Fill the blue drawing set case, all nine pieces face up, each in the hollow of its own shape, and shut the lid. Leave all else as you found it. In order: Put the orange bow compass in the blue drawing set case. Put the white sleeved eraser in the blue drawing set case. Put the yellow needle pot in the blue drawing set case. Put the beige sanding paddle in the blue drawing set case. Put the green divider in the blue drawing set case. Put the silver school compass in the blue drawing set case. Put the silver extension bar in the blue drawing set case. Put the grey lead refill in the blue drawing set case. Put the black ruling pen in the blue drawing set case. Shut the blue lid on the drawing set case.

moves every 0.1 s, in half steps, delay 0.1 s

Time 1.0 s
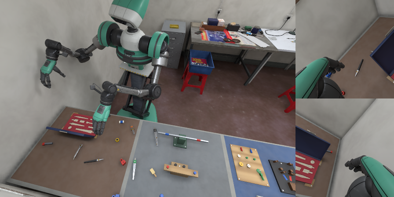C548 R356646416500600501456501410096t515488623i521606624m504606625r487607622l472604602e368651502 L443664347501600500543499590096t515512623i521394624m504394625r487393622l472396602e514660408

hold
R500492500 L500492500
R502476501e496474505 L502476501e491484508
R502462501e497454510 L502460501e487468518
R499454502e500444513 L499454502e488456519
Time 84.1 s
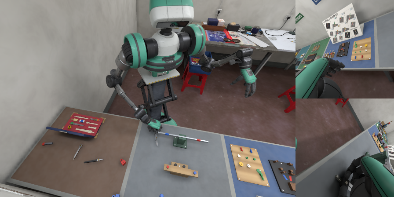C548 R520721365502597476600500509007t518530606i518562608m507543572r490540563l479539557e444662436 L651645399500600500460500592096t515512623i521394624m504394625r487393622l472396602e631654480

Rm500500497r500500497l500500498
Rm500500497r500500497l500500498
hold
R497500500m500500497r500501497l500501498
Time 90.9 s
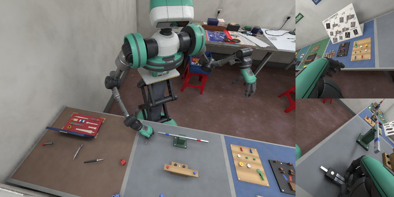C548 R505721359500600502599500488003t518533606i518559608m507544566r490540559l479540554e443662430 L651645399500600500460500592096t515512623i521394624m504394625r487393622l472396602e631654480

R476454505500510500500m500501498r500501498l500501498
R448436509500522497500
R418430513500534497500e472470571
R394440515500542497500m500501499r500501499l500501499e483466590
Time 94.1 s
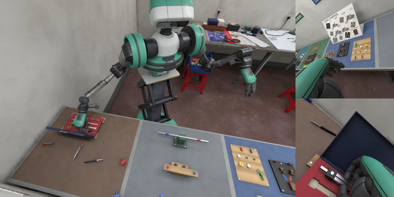C548 R395717364498599484483484403004t518533606i518559608m507546563r490542556l478542551e448657460 L651645399500600500460500592096t515512623i521394624m504394625r487393622l472396602e631654480

R499500502
R500502503
R500504503
R500504500
hold
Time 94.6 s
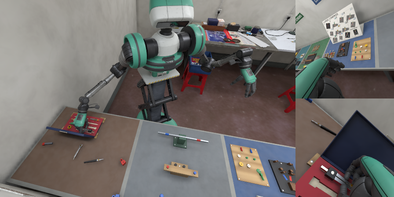C548 R395717364498599484483484403004t518533606i518559608m507546563r490542556l478542551e448657460 L651645399500600500460500592096t515512623i521394624m504394625r487393622l472396602e631654480

hold
hold
R500500500
hold
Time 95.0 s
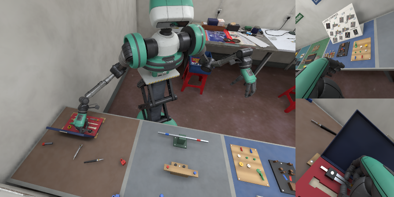C548 R395717364498599484483484403004t518533606i518559608m507545563r490542556l478542551e448657460 L651645398500600500460500592096t515512623i521394624m504394625r487393622l472396602e631654480

Rt499506497i501492496r499501500
Rt500502499i501497499r500501500
Rt500499500i500501500r500499500
Rt500498500r500499500
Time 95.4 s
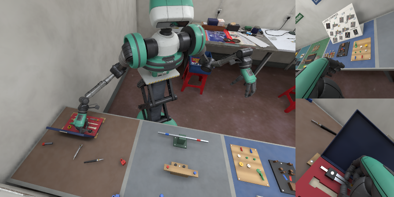C548 R395718364498599484483484403004t518533607i518559609m507545563r490543556l478542551e448657460 L651645399500600500460500592096t515512623i521394624m504394625r487393622l472396602e631654480

Rt500497500i499502500
Rt500497500i499503500
Rt500497500i500504500
Rt500499500i500504499m500499503r500500502l500499502
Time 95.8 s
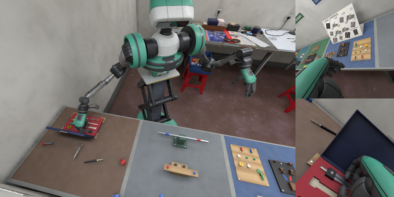C548 R395717364498599484483484403009t518530606i518562609m507545563r490542556l478542551e448657460 L651645399500600500460500592096t515512623i521394624m504394625r487393622l472396602e631654480

Rm500498507r500499503l500499503
hold
hold
R500478500500506500500m500500502r500500502l500500502
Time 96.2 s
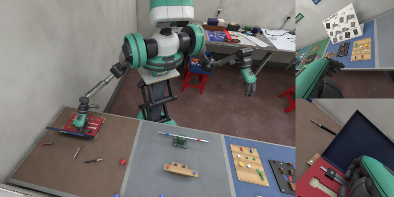C548 R395717364498599484483484403010t518529606i518565608m507543569r490541559l478541554e448657460 L651645399500600500460500592096t515512623i521394624m504394625r487393622l472396602e631654480

R497454500502510501500
R494436501505520504500m500500502r500499503
R492424497506530505500m500500503r500499503l501500502
R492412491510540507500i500499500r500499503
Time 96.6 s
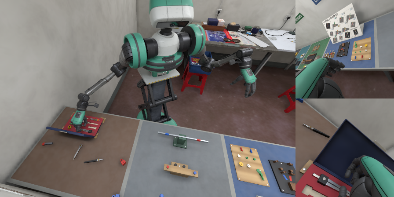C548 R394707364494599487472486405010t518529606i518565608m507543571r490540562l478541555e449656462 L651645399500600500460500592096t515512623i521394624m504394625r487393622l472396602e631654480

R495406484511546508500
R500400473511550508500m500500501r500500502l500500502
R507402458511552506500
R512416434512556504500
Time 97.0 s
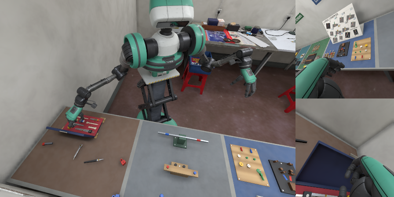C548 R393687360486599497442490419010t518529606i518564608m507543574r490540564l478540558e451660457 L651645399500600500460500592096t515512623i521394624m504394625r487393622l472396602e631654480

R515436409513558502500r500501501l501499502
R511470388515560504500
R507504378516562502500l500499501
R501534386516562499500
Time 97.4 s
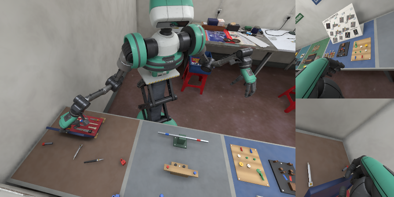C548 R395677341487598513413494451010t518529606i518564608m507543574r490540566l479540560e445663429 L651645399500600500460500592096t515512623i521394624m504394625r487393622l472396602e631654480

R499556402516560499500
R497578433513558500500
R498596466508554499500
R502608504504546498500
